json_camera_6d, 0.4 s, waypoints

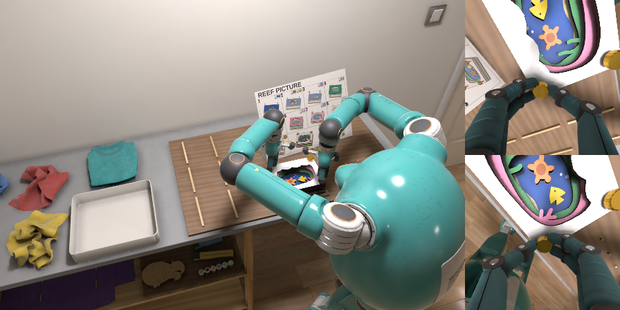R 335 83 1421, 4 72 70, 31 -67 67, 16, tips 0 -17 145, 12 16 146, -12 18 146. L 152 41 1474, 4 70 71, -23 70 -68, 16, tips 0 16 145, 12 -16 147, -12 -18 146. Base. Camera 1174, -4 -71 -71
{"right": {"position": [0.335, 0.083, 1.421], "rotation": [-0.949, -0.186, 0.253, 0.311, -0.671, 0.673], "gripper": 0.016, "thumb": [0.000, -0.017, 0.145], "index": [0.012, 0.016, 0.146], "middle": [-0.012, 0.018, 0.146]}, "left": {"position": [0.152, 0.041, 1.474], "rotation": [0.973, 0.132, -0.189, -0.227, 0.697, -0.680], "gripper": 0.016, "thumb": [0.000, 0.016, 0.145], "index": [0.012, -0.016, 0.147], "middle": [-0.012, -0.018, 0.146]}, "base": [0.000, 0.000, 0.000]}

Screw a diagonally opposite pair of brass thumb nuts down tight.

{"right": {"position": [0.336, 0.082, 1.419], "rotation": [-0.974, 0.187, -0.128, -0.222, -0.668, 0.710], "gripper": 0.024, "thumb": [0.000, -0.020, 0.145], "index": [0.012, 0.020, 0.146], "middle": [-0.012, 0.022, 0.147]}, "left": {"position": [0.152, 0.040, 1.473], "rotation": [0.952, -0.242, 0.189, 0.304, 0.665, -0.682], "gripper": 0.024, "thumb": [0.000, 0.021, 0.145], "index": [0.012, -0.020, 0.147], "middle": [-0.012, -0.022, 0.147]}, "base": [0.000, 0.000, 0.000]}
